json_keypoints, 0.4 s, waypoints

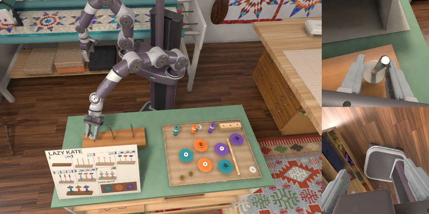R 205 -419 1030, 0 0 -100, -93 -38 0, 94. L 678 -13 965, 64 15 -75, 24 -97 1, 36. Base. Camera 993 588 2021, -53 -28 -80, -50 87 2
{"right": {"points": [205.1, -418.6, 1150.3, 257.6, -397.4, 1030.1, 152.0, -440.4, 1030.4]}, "left": {"points": [601.4, -30.9, 1055.2, 684.8, -40.5, 964.9, 671.5, 14.3, 964.4]}, "base": [0.0, 0.0, 0.000]}

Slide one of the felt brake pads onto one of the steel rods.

{"right": {"points": [204.9, -418.5, 1150.2, 257.6, -397.4, 1030.1, 152.0, -440.4, 1030.3]}, "left": {"points": [599.7, -31.0, 1008.3, 679.8, -23.0, 918.7, 675.1, -3.6, 918.5]}, "base": [0.1, 0.2, 0.000]}
